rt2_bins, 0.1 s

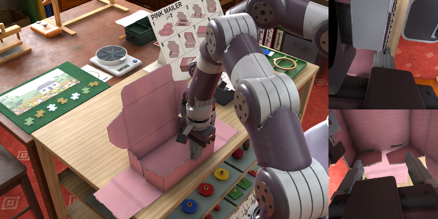R 479 -116 882, 3 0 -100, 100 -5 3, 88. L 411 -26 864, 0 0 -100, -100 7 0, 2. Base. Camera -49 641 1689, 51 -58 -63, -75 -66 0

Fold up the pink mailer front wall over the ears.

0 128 128 128 128 128 128 14 128 128 128 128 128 128 255 128 128 128
